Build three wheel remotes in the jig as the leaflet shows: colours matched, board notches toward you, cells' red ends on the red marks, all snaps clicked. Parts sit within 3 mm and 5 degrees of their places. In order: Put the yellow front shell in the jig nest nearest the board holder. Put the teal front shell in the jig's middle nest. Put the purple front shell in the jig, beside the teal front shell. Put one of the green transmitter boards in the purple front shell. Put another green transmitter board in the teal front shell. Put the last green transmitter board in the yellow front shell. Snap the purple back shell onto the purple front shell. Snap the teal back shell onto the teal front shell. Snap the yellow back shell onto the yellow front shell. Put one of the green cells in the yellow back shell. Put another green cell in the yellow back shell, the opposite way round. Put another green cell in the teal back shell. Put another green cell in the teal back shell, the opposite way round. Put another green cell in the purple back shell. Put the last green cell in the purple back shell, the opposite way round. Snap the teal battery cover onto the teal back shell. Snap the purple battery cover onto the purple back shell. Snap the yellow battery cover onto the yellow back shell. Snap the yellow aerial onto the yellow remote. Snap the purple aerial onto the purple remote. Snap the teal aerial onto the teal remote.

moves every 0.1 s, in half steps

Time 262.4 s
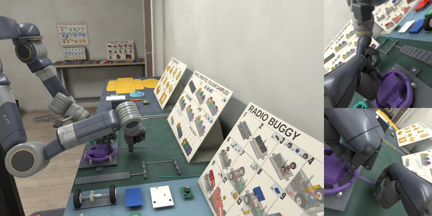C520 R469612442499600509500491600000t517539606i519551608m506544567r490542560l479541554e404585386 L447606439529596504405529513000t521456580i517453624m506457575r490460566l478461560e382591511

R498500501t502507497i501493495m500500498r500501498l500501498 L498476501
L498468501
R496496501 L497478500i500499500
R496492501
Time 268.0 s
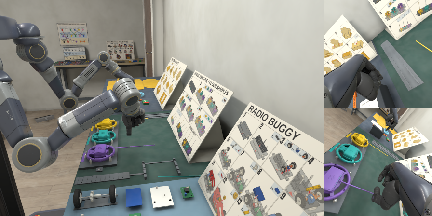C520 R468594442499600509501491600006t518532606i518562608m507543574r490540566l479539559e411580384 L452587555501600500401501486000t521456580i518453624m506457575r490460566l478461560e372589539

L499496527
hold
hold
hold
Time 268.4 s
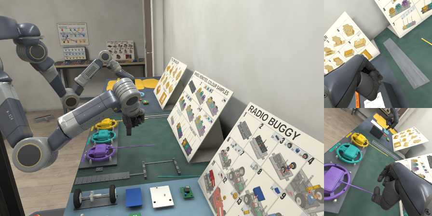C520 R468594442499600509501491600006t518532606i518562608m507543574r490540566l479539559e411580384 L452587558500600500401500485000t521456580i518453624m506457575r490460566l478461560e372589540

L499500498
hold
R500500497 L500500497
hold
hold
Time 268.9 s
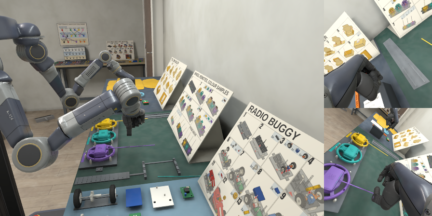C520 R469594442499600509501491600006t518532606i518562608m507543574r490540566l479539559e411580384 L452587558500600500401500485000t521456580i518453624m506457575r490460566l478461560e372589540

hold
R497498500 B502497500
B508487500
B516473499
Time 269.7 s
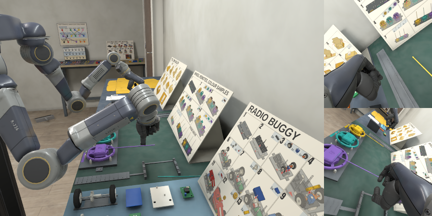C520 R484595422499600509501491600006t518532606i518562608m507543574r490540566l479539559e426580366 L469587538500600500401500486000t521456580i518453624m506457575r490460566l478461560e389589522

B521465499
B514477499
hold
hold
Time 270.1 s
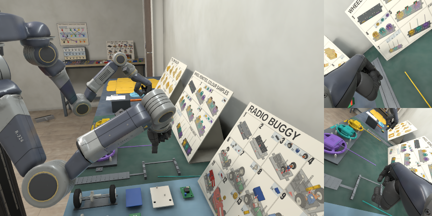C520 R492595412499600509502491600006t518532606i518562608m507543574r490540566l479539559e433580356 L477587528500600501401500486000t521456580i518453624m506457575r490460566l478461560e397589512

hold
hold
hold
hold
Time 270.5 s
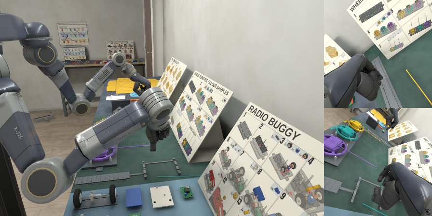C520 R491594414499600509501491600006t518532606i518562608m507543574r490540566l479539559e433580356 L476587530500600500401500486000t521456580i518453624m506457575r490460566l478461560e396589512

hold
hold
hold
hold
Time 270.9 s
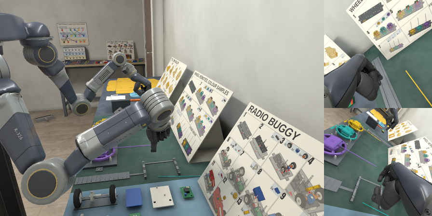C520 R491594413499600509501491600006t518532606i518562608m507543574r490540566l479539559e433580356 L476587529500600500401500486000t521456580i518453624m506457575r490460566l478461560e396589512

R522510492500502500500
R549522484500504500500
R571534479500506500500
R581542475500506497500
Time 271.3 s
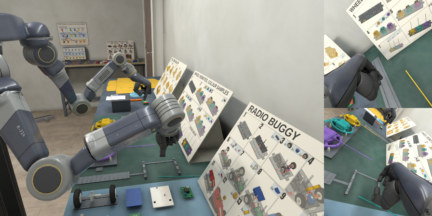C520 R501599411499600509504491600006t518532606i518562608m507543574r490540566l479539559e437577356 L476587529500600500401500486000t521456580i518453624m506457575r490460566l478461560e396589512

R579550475500506497500
R567554480
R548546485500504497500
R531534490
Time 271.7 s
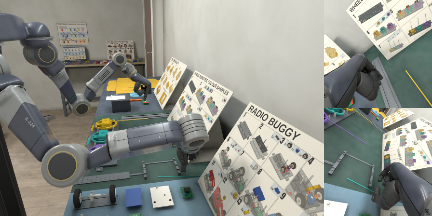C520 R516610406499600509507491599006t518532606i518562608m507543574r490540566l479539559e444572359 L476587529500600500401500486000t521456580i518453624m506457575r490460566l478461560e396589512

R513518494
R503506497
hold
hold
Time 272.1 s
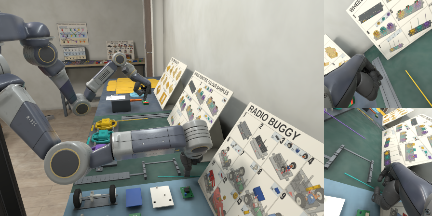C520 R518613406500600509508491599006t518532606i518562608m507543574r490540566l479539559e445571360 L476587529500600500401500486000t521456580i518453624m506457575r490460566l478461560e396589512

R501514502
R504530502500502500500
R501532502
R500526500
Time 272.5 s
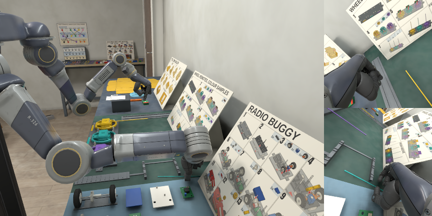C520 R519618406500600509509491599006t518532606i518562608m507543574r490540566l479539559e445571361 L476587529500600500401500486000t521456580i518453624m506457575r490460566l478461560e396589512

R499514498
R497502500
Rt500503501i500496500
Rt500504501i500495500
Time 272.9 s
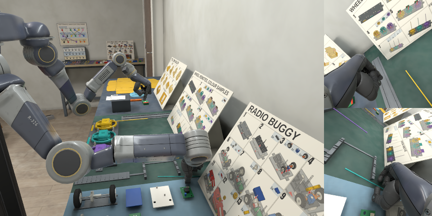C520 R519619406500600509509491599004t518533606i518561608m507543574r490540566l479539559e445572361 L476587529500600500401500486000t521456580i518453624m506457575r490460566l478461560e396589512

Ri500495500
Ri501495500
Rt500501500i501495500
Rt500502501i501495500
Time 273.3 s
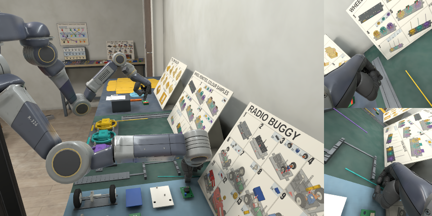C520 R519619406500600509509491599000t517537606i519554608m507543574r490540566l479539559e445572361 L476587529500600500401500486000t521456580i518453624m506457575r490460566l478461560e396589512

hold
Rt500503501
Rt500499500
Rt500502498i500496497m500500499
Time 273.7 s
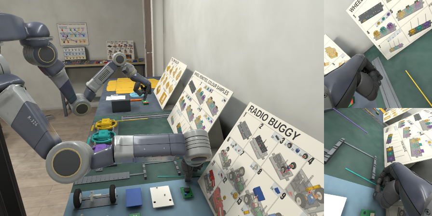C520 R519619406500600509509491599000t517538607i519552608m507543574r490540566l479539559e445572361 L476587529500600500401500486000t521456580i518453624m506457575r490460566l478461560e396589512

Rt501506496i501493495m500500497r500500497l500500498
Rt501509495i502491494
Rm500500497r500500497l501500497
Rm500500497r500500497
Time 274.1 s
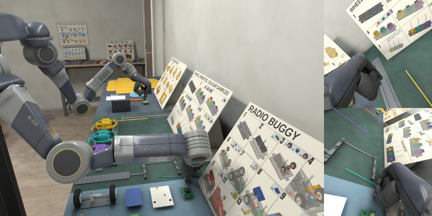C520 R519619406500600509509491599000t517538606i519552608m507543571r491540563l479539557e445572361 L476587529500600500401500486000t521456580i518453624m506457575r490460566l478461560e396589512

Rm500500497l501501498
Rm500500497r500500497l500500498
hold
Rm500500497r499500497l500500498
R497492500
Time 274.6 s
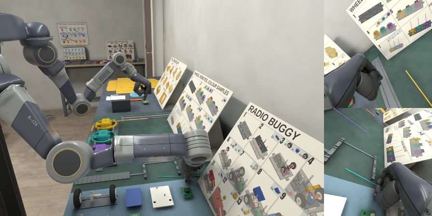C520 R519619406500600509509491599000t517538606i519552608m507543566r490540559l479540553e445572361 L476587529500600500401500486000t521456580i518453624m506457575r490460566l478461560e396589512

R497482500m500500497r500501498l500501498
R499472498500500500500
R500462500
R500446500m500501499r499501499l500501499
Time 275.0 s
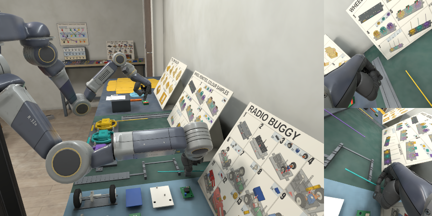C520 R519613406500600509509491599000t517538606i519552608m507543564r490541557l479540552e445571361 L476587529500600500401500486000t521456580i518453624m506457575r490460566l478461560e396589512

R499430498e512480487
R497424500e514476485
R497426500m500501499r500502499l500501499
R497442500
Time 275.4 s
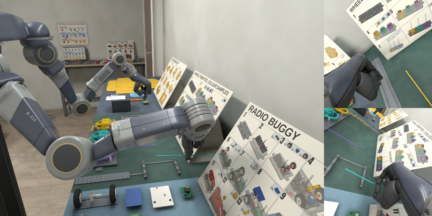C520 R519597406500600509509491599000t517538606i519552608m507545563r490543556l478542551e448567358 L476587529500600500401500486000t521456580i518453624m506457575r490460566l478461560e396589512

R497460500
R497478500
hold
hold
hold
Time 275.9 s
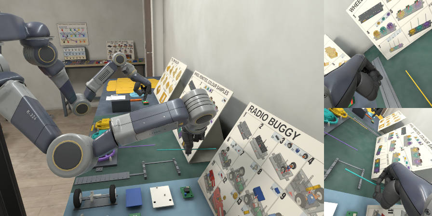C520 R519593406500600509509491599000t517538606i519552608m507545563r490543556l478542551e449565357 L476587529500600500401500486000t521456580i518453624m506457575r490460566l478461560e396589512

B498503500
B492513500
B483526500
B476537501
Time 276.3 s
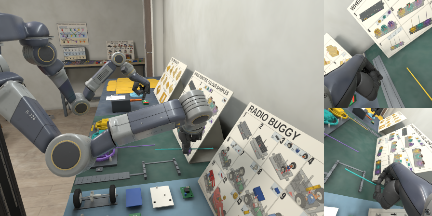C520 R516594410500600509509491599000t517538606i519552608m507545563r490543556l478542551e444565362 L473587533499600501401500486000t521456580i518453624m506457575r490460566l478461560e392589517

B471544501
B470547501
B472544501
B477536501
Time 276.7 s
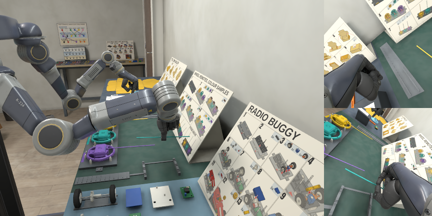C520 R499593429500600508508492599000t517538606i519552608m507545563r490543556l478542551e429565380 L456587553500600500401500486000t521456580i518453624m506457575r490460566l478461560e376589535

B484525501
B492512500
hold
hold
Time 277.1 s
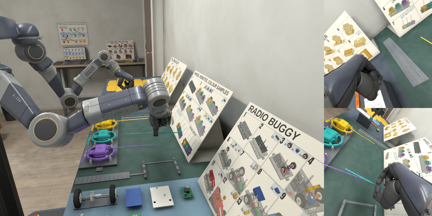C520 R494593435500600508508492599000t517538606i519552608m507545563r490543556l478542551e424565386 L451587558500600500401500486000t521456580i518453624m506457575r490460566l478461560e371588541

hold
hold
hold
hold
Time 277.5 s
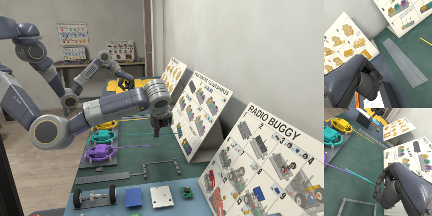C520 R494593435500600509508491599000t517538606i519552608m507545563r490543556l478542551e424565386 L451587558500600500401500486000t521456580i518453624m506457575r490460566l478461560e371589540

hold
hold
R490506519500498500500 L494500474500506500500
R478512542500494500500 L486504446500512500500
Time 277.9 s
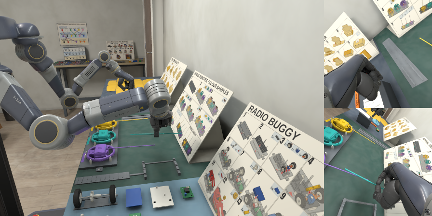C520 R493594436500600509508491599000t517538606i519552608m507545563r490543556l478542551e424566387 L451587556500600500401500487000t521456580i518453624m506457575r490460566l478461560e371589540

R467518563500492500500 L479506423500518500500
R463522574500490500500 L477508409500520500500
R461524581500488500500 L477508402500522500500
R462524582500490500500 L477510399500524500500
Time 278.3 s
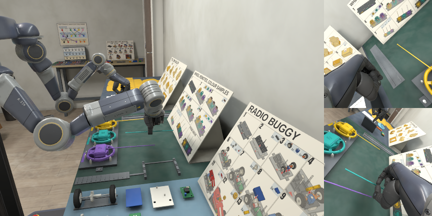C520 R486599452499600508500492600000t517538606i519552608m507545563r490543556l478542551e422570392 L446589537500600500400500502000t521456580i518453624m506457575r490460566l478461560e367593533

R461526583502490499500 L477510399500524500500
R461524583502490499500 L477508399500524500500
R463524577500490500500e502504530 L475508400498524501500
R466520568500490500500 L475510400498522501500
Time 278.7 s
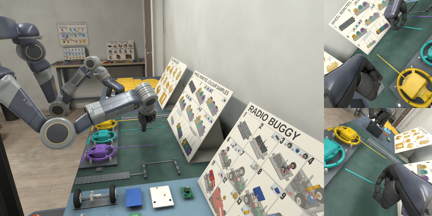C520 R478604469499600508493492599000t517538606i519552608m507545563r490543556l478542551e421573399 L442591515500600501402500520000t521456580i518453624m506457575r490460566l478461560e363595526

R475516553502492499500 L478508403500522500500
R480512538 L480508412500520500500
R488506520501498502500 L483506431499516498500
L487504451499512498500
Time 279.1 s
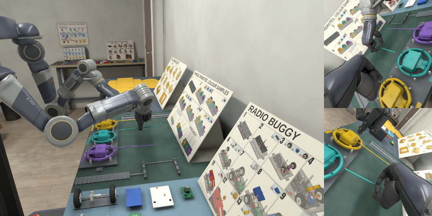C520 R474607478498600509489491599000t517538606i519551608m507545563r490543556l478542551e421574404 L438593497500600501406500534000t521456580i518453624m506457575r490460566l478461560e361596522

L491502474
L495500491
hold
hold
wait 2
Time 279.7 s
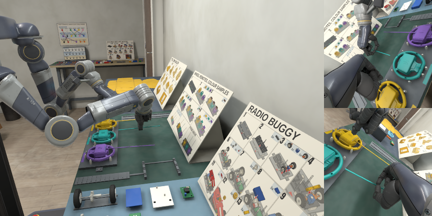C520 R474607478498600509489491599000t517538606i519551608m507545563r490543556l478542551e421573404 L437594493500600500407500536000t521456580i518453624m506457575r490460566l478461560e361596522

L498498501
hold
L498498501
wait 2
R475500495499500498500 L503506482500494494500
R454502492500502497500 L506514464500486487500
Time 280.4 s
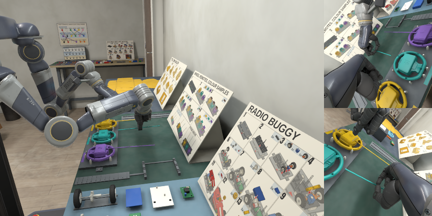C520 R472607478498600509489491599000t517538606i519551608m507545563r490543556l478542551e420575403 L437594492502600500406502535000t521456580i518453624m506457575r490460566l478461560e360596521

R450504490500502497500 L506518448502480480500
R457504492 L506520437502476475500
R472506495 L509524434501476473500
R486508499 L509522440500478476500
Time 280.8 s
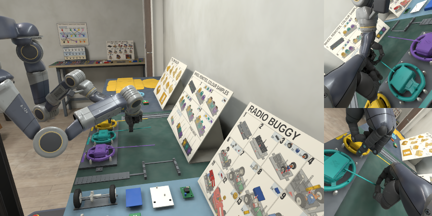C520 R464608476500600509489491599000t517538606i519551608m507545563r490543556l478542551e413581400 L440599480518598503403517519000t521456580i518453624m506457575r490460566l478461560e350598515

R494508500 L507516452500482479500
R497508500 L505512466500488484500
L503506482501494492500
hold
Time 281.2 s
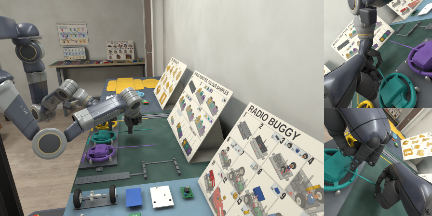C520 R463610476499600509489491599000t517538606i519551608m507545563r490543556l478542551e413581400 L442601472528596505404528509000t521456580i518453624m506457575r490460566l478461560e348598515

L497498500
hold
hold
hold
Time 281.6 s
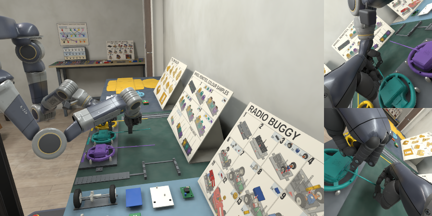C520 R463610476499600509489491599000t517538606i519551608m507545563r490543556l478542551e413581400 L442601472529596506404528509000t521456580i518453624m506457575r490460566l478461560e348598515

R500500500 L498514501
L498526501497498500500
R497500500500500503500 L498524501
R497500500 L498514501
